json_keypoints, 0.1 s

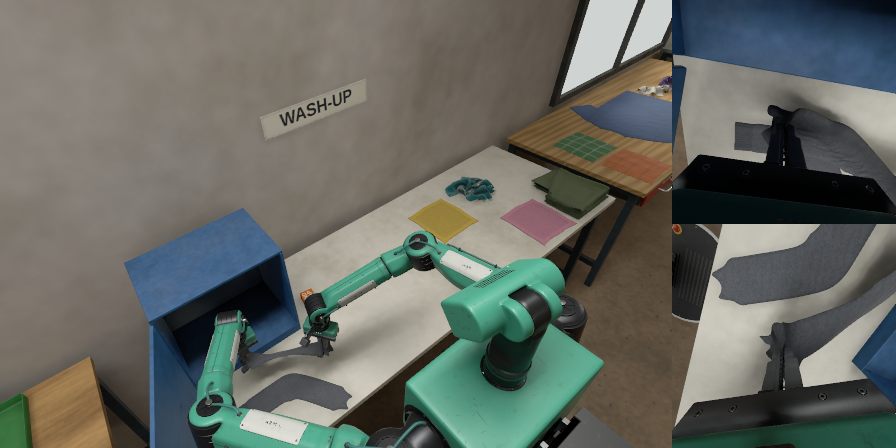R 591 106 137, 0 1 -100, 81 59 0, 3. L 715 349 138, 0 0 -100, 0 -100 0, 3. Base. Camera -91 420 1326, 65 -39 -65, -58 -81 -8
{"right": {"points": [591.0, 105.4, 256.9, 581.6, 99.3, 136.9, 600.5, 113.2, 137.0]}, "left": {"points": [714.6, 349.0, 258.2, 715.2, 337.5, 138.2, 715.2, 360.6, 138.2]}, "base": [0.0, 0.0, 0.000]}

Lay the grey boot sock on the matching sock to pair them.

{"right": {"points": [575.4, 118.3, 255.8, 566.9, 112.8, 135.8, 583.8, 125.2, 135.9]}, "left": {"points": [698.4, 361.7, 255.3, 698.7, 350.7, 135.3, 698.8, 372.5, 135.3]}, "base": [-0.1, -0.1, 0.000]}
